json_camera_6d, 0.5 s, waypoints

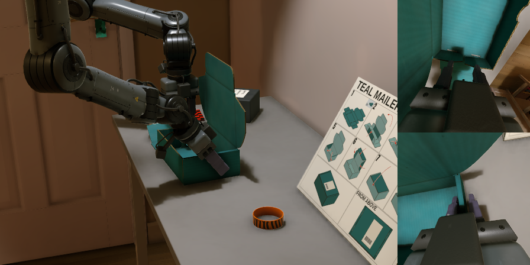R 53 84 1660, 58 67 46, 33 33 -89, 25. L -48 -34 1841, 4 94 35, -93 16 -32, 48. Base. Camera 706, -4 -93 -36
{"right": {"position": [0.053, 0.084, 1.660], "rotation": [0.741, -0.670, 0.030, 0.330, 0.326, -0.886], "gripper": 0.025}, "left": {"position": [-0.048, -0.034, 1.841], "rotation": [0.356, 0.313, -0.881, -0.934, 0.160, -0.320], "gripper": 0.048}, "base": [0.000, 0.000, 0.000]}

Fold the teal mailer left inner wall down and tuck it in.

{"right": {"position": [0.053, 0.084, 1.660], "rotation": [0.741, -0.671, 0.030, 0.331, 0.326, -0.886], "gripper": 0.025}, "left": {"position": [-0.059, -0.065, 1.879], "rotation": [0.727, 0.100, -0.680, -0.683, 0.207, -0.700], "gripper": 0.008}, "base": [0.000, 0.000, 0.000]}
